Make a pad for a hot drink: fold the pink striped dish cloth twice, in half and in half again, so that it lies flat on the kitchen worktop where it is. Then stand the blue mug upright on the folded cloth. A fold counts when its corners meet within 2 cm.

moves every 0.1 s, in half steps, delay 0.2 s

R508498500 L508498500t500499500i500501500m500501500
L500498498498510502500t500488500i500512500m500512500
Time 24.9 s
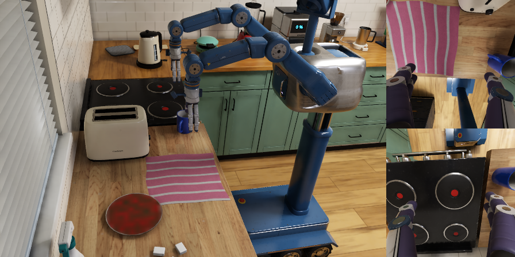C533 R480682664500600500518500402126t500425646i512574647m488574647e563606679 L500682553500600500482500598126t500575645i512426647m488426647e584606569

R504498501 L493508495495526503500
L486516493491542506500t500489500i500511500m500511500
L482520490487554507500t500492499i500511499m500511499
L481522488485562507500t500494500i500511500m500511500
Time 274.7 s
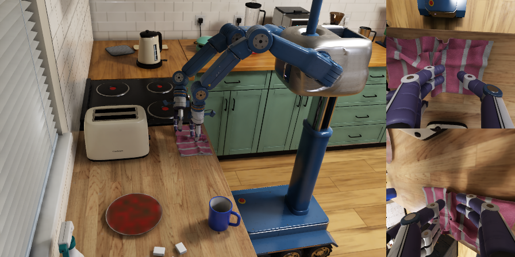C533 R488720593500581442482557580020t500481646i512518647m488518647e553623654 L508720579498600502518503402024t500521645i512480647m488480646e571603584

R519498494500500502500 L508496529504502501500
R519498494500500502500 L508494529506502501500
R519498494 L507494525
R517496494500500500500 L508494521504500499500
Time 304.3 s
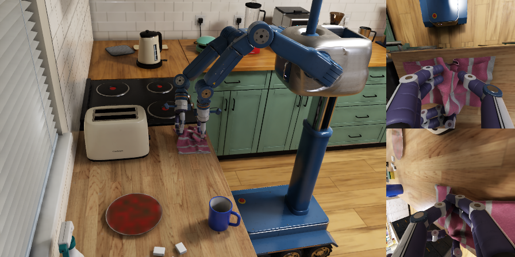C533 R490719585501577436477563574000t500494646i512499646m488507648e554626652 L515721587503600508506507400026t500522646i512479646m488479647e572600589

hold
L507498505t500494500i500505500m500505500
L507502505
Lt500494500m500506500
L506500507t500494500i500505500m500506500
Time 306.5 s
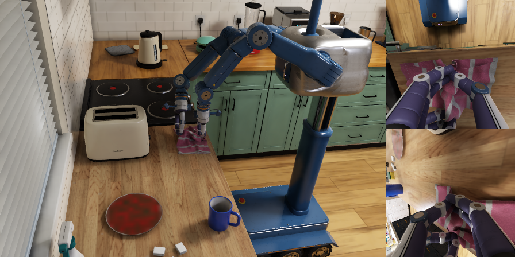C533 R490719585501577436477563574000t500494646i512499646m488507648e554626652 L516723587503600508507507401000t500504646i512498646m488493649e572601589

L514494507502498498500
L514494507503498495500
L514494507
L514492507504498497500
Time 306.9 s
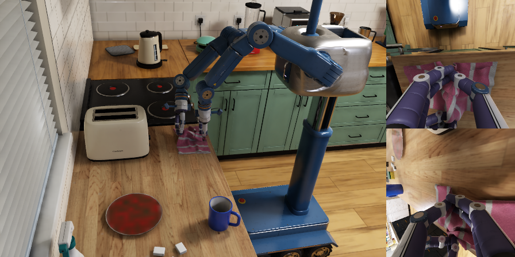C533 R490719585501577436477563574000t500494646i512499646m488507648e554626652 L518722588505600508508508401000t500504646i512498646m488493649e572601590

L514492507504498497500
L514494507
L514494507501500496500
L514494507503500495500
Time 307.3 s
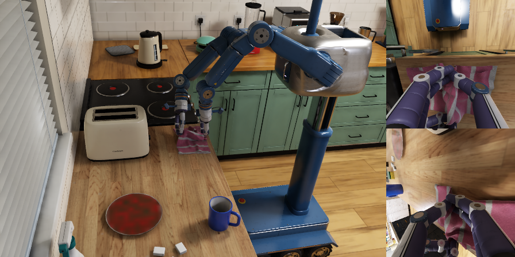C533 R490719585501577436477563574000t500494646i512499646m488507648e554626652 L520721588507599510510510401000t500504646i512498646m488493649e573600589

L514494507504498497500
L514494507504498497500
hold
L507496505
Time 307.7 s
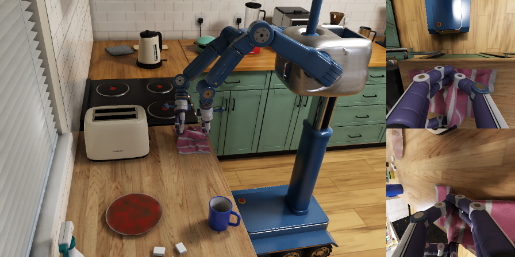C533 R490719585501577436477563574000t500494646i512499646m488507648e554626652 L522720589510599512511510401000t500504646i512498646m488493649e573599590

hold
hold
L504502507
L505506513504500499500
L504512518
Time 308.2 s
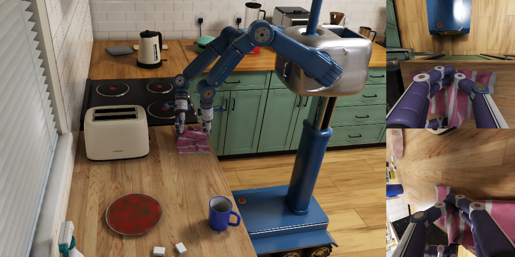C533 R490719585501577436477563574000t500494646i512499646m488507648e554626652 L522720589510599512511511401000t500504646i512498646m488493649e573599590

L504514518504500501500
L503512516504500501500
L505508513504500501500
L504504509
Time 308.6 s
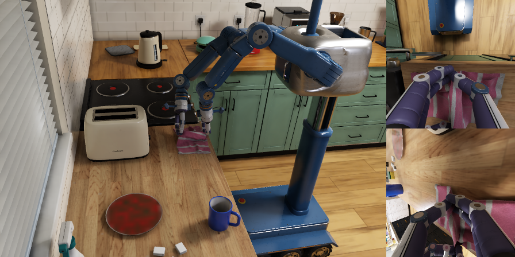C533 R490719585501577436477563574000t500494646i512499646m488507648e554626652 L522723592510598515512513402000t500504646i512498646m488493649e572602590

hold
L505498505502500500500
hold
Lm500516493
L507496503t500492495i500502498m500510495
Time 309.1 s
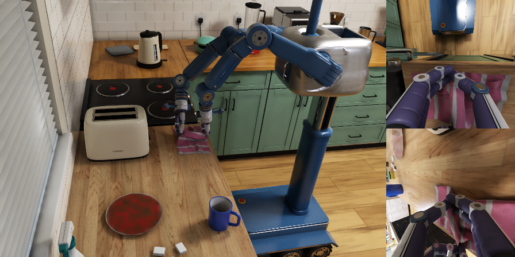C533 R490719585501577436477563574000t500494646i512499646m488507648e554626652 L521724593511598516512514402000t500504646i512498646m488493649e572603590

Lt500504498i500492500m500499497
L507496505t500513499i500486501m500491498
L507494505t500514500i500487501m500489498
L505480505t500512501m500490500
L504464501t500505500m500495500
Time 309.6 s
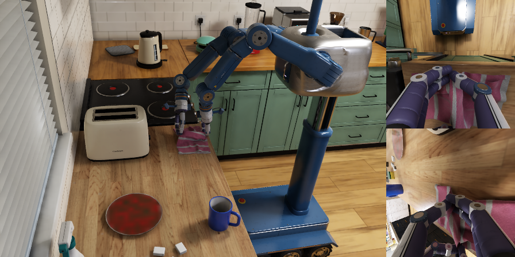C533 R490719585501577436477563574000t500494646i512499646m488507648e554626652 L522724593511598516512514402000t500508645i512493646m488492647e572602590

L501452484498500502500t500501500i500498500
L495446466497498507500
L493454455495496507500
L492464451495494507500
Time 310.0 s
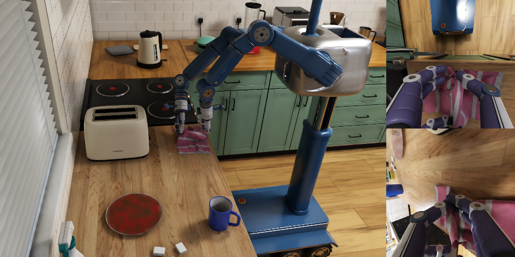C533 R490719585501577436477563574000t500494646i512499646m488507648e554626652 L521718591510598515512514402018t500518645i512484646m488483646e574598590

L496480468497496505500
hold
hold
hold
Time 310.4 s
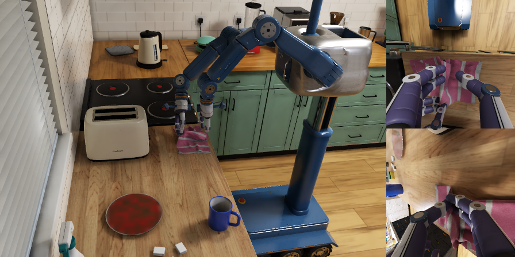C533 R490719585501577436477563574000t500494646i512499646m488507648e554626652 L519711582505599513515512402018t500518645i512483646m488483646e576592584

hold
L503500477496500501500t500507500i500493500m500494500
L502500449492500502500t500518500i500481500m500482500
L499502425491498504500t500529500i500470500m500471500
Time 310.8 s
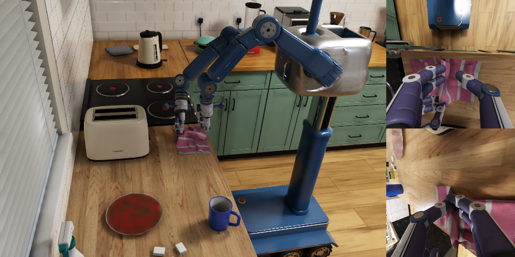C533 R490719585501577436477563574000t500494646i512499646m488507648e554626652 L519711582505599512515511402018t500518645i512483646m488483646e576592584

L498502413489498504500t500536500i500463500m500463500
L500506408487498505500t500538500i500465500m500465500
L500514410484496503500i500477500
L504536428486496503500t500514499i500484499m500484499
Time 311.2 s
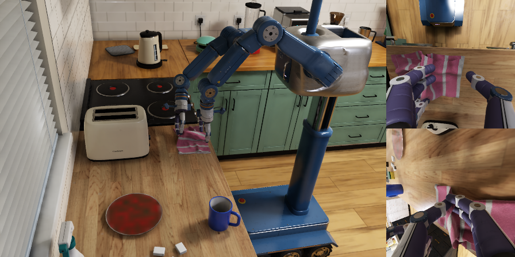C533 R490719585501577436477563574000t500494646i512499646m488507648e554626652 L518712568503600506516506401070t500544646i512457647m488457647e576592574

L504554448490498502500t500506499
R522502506 L504554471494500501500
L505542487496500501500t500502500
L505522497
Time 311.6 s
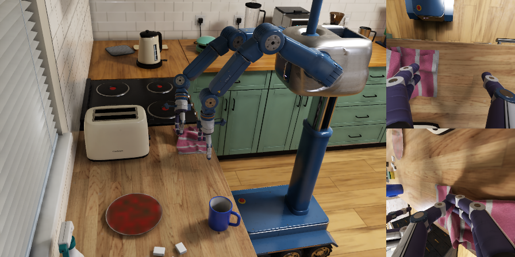C533 R490719585501577436477563574000t500494646i512499646m488507648e554626652 L518718552501600498518498402122t500570646i512431647m488431647e575598564

hold
hold
hold
L504498499
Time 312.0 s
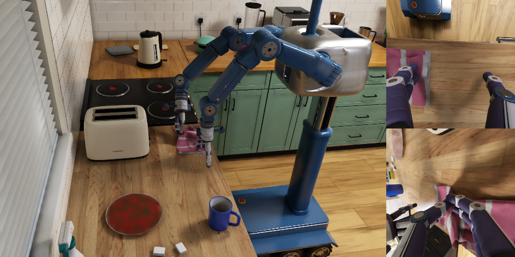C533 R490719585501577436477563574000t500494646i512499646m488507648e554625652 L518725551501600497518497402125t500572646i512430647m488430647e573602563

hold
L504498497
hold
hold
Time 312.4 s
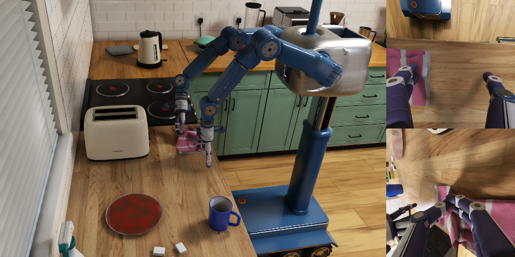C533 R490719585501577436477563574000t500494646i512499646m488507648e554625652 L518725550501600497518497402125t500572646i512430647m488430647e573602563

L504498499
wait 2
L502500500
L498502500
L496502499
